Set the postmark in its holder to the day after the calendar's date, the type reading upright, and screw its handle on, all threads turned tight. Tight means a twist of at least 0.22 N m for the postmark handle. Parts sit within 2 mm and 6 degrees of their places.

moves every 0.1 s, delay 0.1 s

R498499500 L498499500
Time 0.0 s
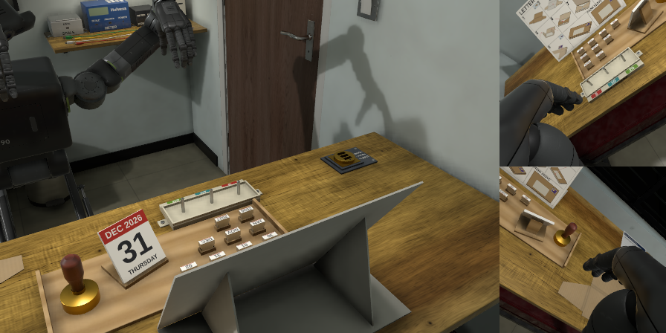C532 R374584466500600500549500413096t515488623i521606624m504606625r487607622l472604602e293564461 L447592537500600500451500587096t515512623i521394624m504394625r487393622l472396602e428591619

B501501496
B504505485
B508509471
B512513457
L501500499 B516517445
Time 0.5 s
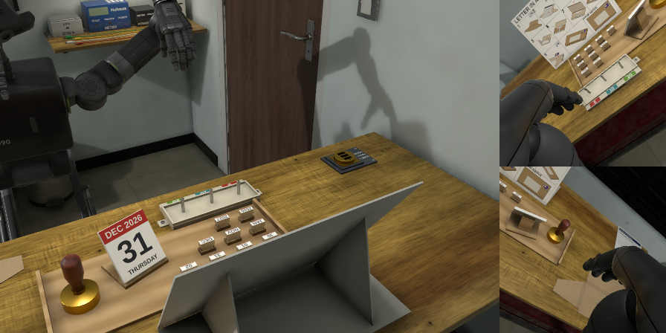C532 R371583462500600500542500409096t515488623i521606624m504606625r487607622l472604602e290564463 L449592527500600500458500591096t515512623i521394624m504394625r487393622l472396602e436592610

B519520434
B521521428
B521521426
R498499500 B522522425
B520521429
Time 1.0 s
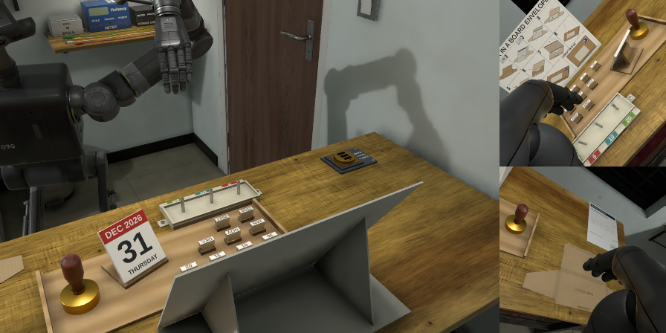C532 R359584445500600500517500402096t515488623i521606624m504606625r487607622l472604602e280564468 L451592489499600500483500598096t515512623i521394624m504394625r487393622l472396602e460591573

L499498501 B519519435
B516516445
B512513456
B508509470
B504504485
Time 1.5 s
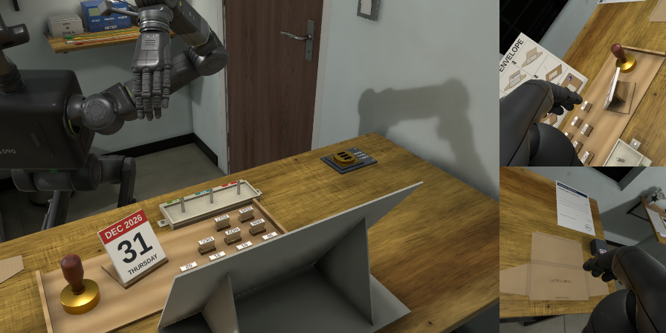C532 R347584436500600500499500400096t515488623i521606624m504606625r487607622l472604602e274564473 L446592461500600501501499600096t515512623i521394624m504394625r487393622l472396602e470591542

hold
hold
hold
hold
L500499500
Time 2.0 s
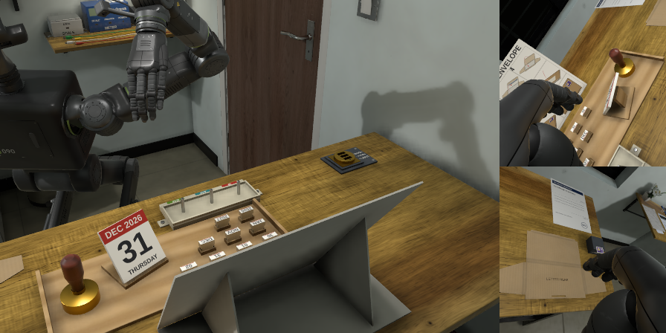C532 R347584436500600500498500400096t515488623i521606624m504606625r487607622l472604602e274564473 L446592461500600500502500600096t515512623i521394624m504394625r487393622l472396602e470591541

R499499501 Lm500503500
Li498500500m500520498r500513502l500503502
Li496500500m500547483r501546492l502524507
Li495500500m502555459r502561468l506556494
Lm502537455r502548450l507560465
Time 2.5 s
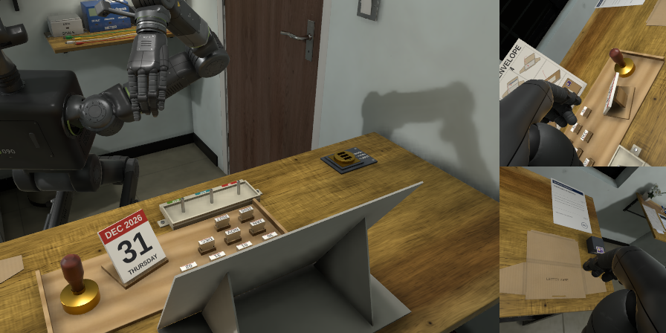C532 R347584436500600500498500400096t515488623i521606624m504606625r487607622l472604602e274564473 L446592461500600500502500600078t515512623i517394624m504443606r488441611l474426609e470591541

Li498500500m502514469r502520459l504536454
Ll501507468
Lm500501496l500499487
Lt500499500i500501500r500499495l501499495
L507500497500494501500t500494502i500507502
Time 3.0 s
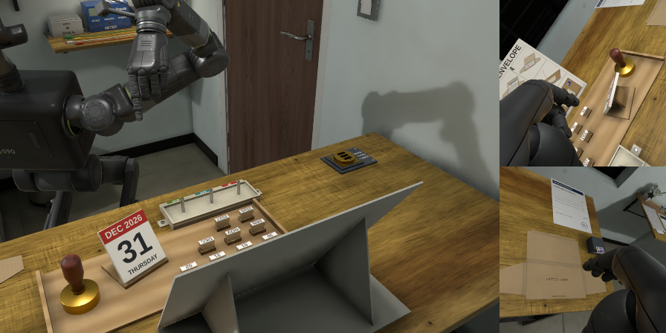C532 R347584436500600500498500400096t515488623i521606624m504606625r487607622l472604602e274564473 L446592461500600500502500600071t515512623i515395624m506457575r490460569l479461561e470591541

L520501492500485502500t500489501i500512501
L533505487499474503500t500485501i500515501
L540509485498465503500i500511500r500500499
L541515485498461504500t500490500i500510500
L538520486498458504500t500496500i500505500
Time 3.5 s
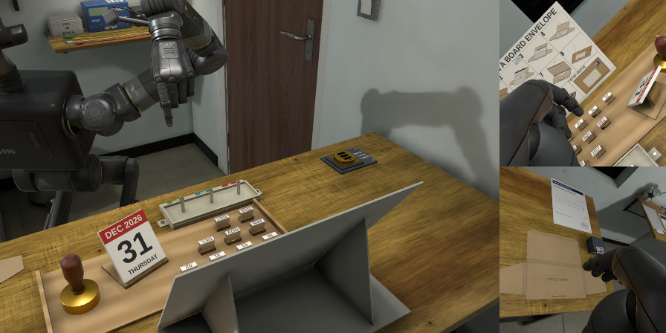C532 R347584436500600500498500400096t515488623i521606624m504606625r487607622l472604602e274564473 L461596454494600498458500591044t515495625i515414626m506457574r490460566l479461560e469589543

L532525488497459504500t500495500i500504500
L527529490496458503500t500496500
L522533493495459502500
L518535494495458501500t500495500i500507500m500500499r500500499l500500499e489480494
L515538496495458501500t500501500i499500500m500499500r500500499e489479487
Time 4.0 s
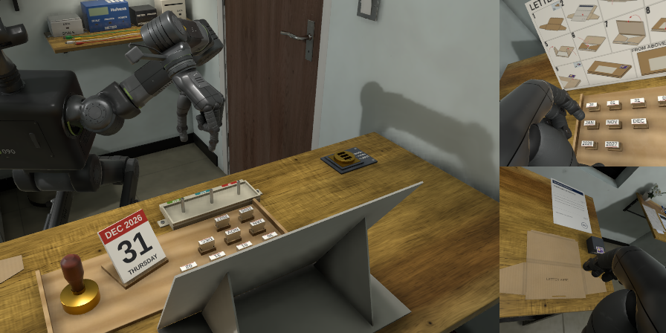C532 R347584436500600500498500400096t515488623i521606624m504606625r487607622l472604602e274564473 L475612449494599487409500541035t515488625i515419626m506457574r490460566l479461560e465582543

L512539496495459501500t500501500r500499500e491480479
L509543497495459501500t500501500r500500501
L507546498494458500500i500499500l500500501
L504547499495460499500
L501547500495463498500
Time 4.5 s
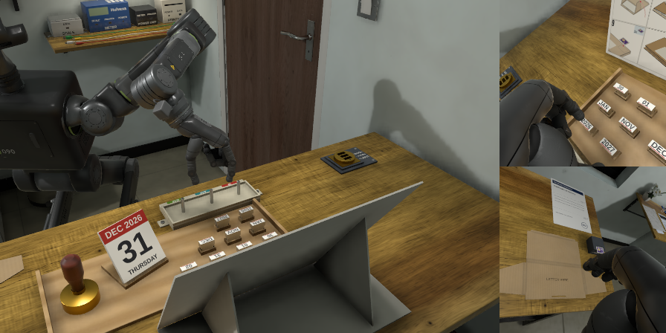C532 R347584436500600500498500400096t515488623i521606624m504606625r487607622l472604602e274564473 L480634447506597478404500473037t515489625i515418626m506456574r490460567l479461560e462575528

L500539500497474498500
L500527500498486499500
L500513501
hold
hold
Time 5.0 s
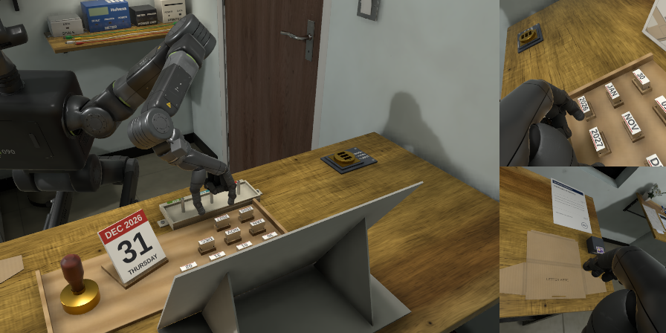C532 R347583436500600500498500400096t515488623i521606624m504606625r487607622l472604602e274564473 L481646447513597478413501450037t515489625i515418626m506456574r490460567l479461560e463576519

hold
hold
hold
hold
L498497501
hold
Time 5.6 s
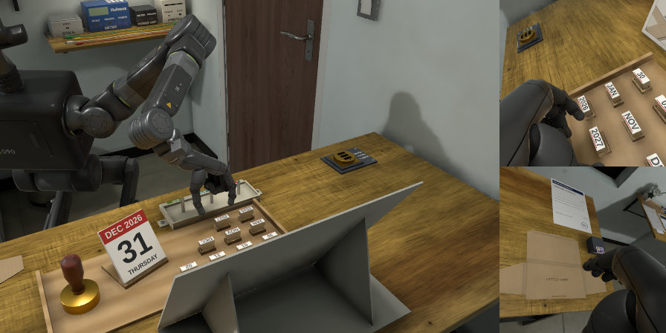C532 R347584436500600500498500400096t515488623i521606624m504606625r487607622l472604602e274564473 L481646447513597478413500451037t515489625i515418626m506456574r490460567l479461560e463576519

hold
hold
L506506502t499497500i500503500
L511513502t499496500i500505500
L510516501t500496500i500505500
L504514501t500496500i500505500
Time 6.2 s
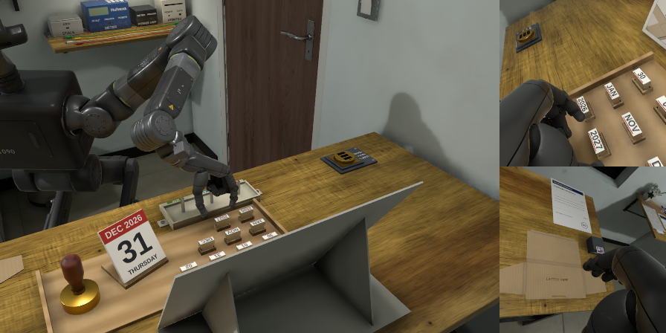C532 R347584436500600500498500400096t515488623i521606624m504606625r487607622l472604602e274564473 L483649447513597478413500451032t515486625i515421626m506456574r490460567l479461560e465578518

L500511501500499500500t500496500i500506500
L498508501t500496500i500506500
Lt500496500i500506500
L499500501t500495500i500506500
Lt500495500i500506500
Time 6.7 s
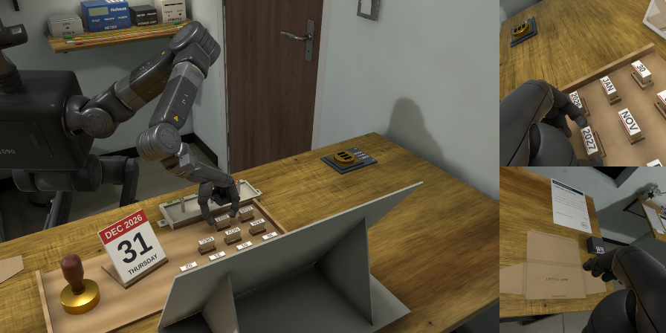C532 R347584436500600500498500400096t515488623i521606624m504606625r487607622l472604602e274564473 L484654447513597478413500450022t515480625i515429626m506456574r490460567l479461560e466579517

Lt500495500i500507500
Lt500499500i500507500
Lt500496499i500504499r500500499
Lt501491498i501508497m500500498r500500498l500500498
L499497501t501485497i502512496m500500497r500500497
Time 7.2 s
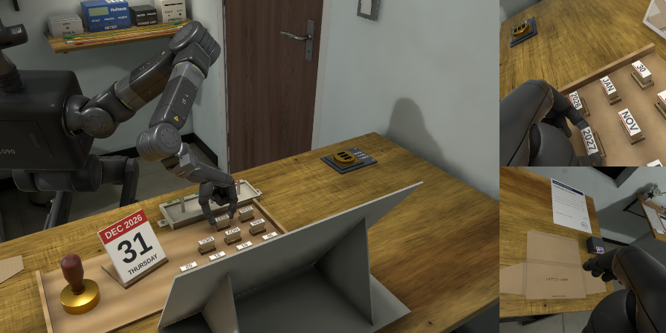C532 R347584436500600500498500400096t515488623i521606624m504606625r487607622l472604602e274564473 L484654447513597478413500450018t515478625i515434626m506456574r490460566l479461560e466579517

L499494501t502479495i503518494m500500497r500500497l501500497
L499489501i503518494m500500497r500500497
L499484501i503519494m500500497r500500497l501499497
L502479504m500500497r500500497
L509474510m500500497r500500497l500500498
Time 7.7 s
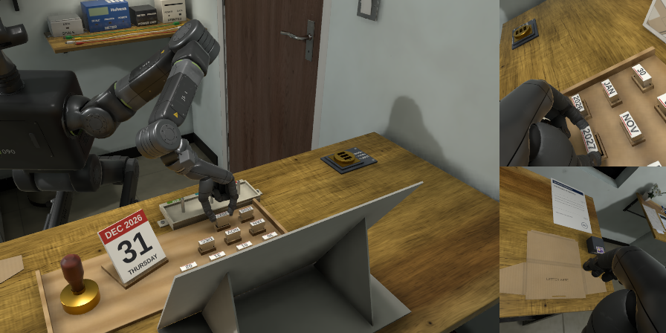C532 R347584436500600500498500400096t515488623i521606624m504606625r487607622l472604602e274564473 L484650447513597478413500450016t515476625i516435626m506456569r490460561l479460555e465578519

L519474521t502480494m500500497r500500497l500500498e495494528
L531477532e495496538
L538482540m500500497r500499498l500499498e495500543
L542487543e494503543
L543491543m500500497l500499498e493504539
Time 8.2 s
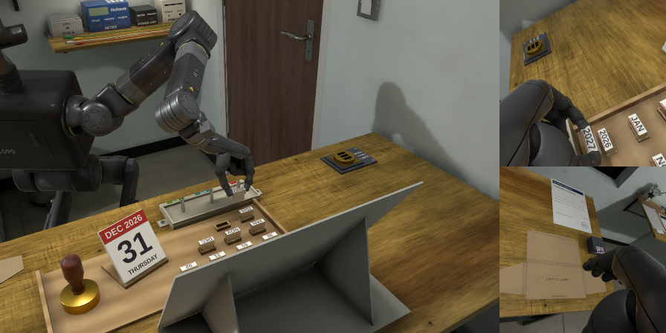C532 R347583436500600500498500400096t515488623i521606624m504606625r487607622l472604602e274564473 L497640460513597477413500450016t515476624i516435626m506456565r490460558l479459552e462577537

L543493544m500499498r499499499e494507536
L543494544e499516536
L543496544e500518532
L543497544i502520493r500498499l500499500
L543497544
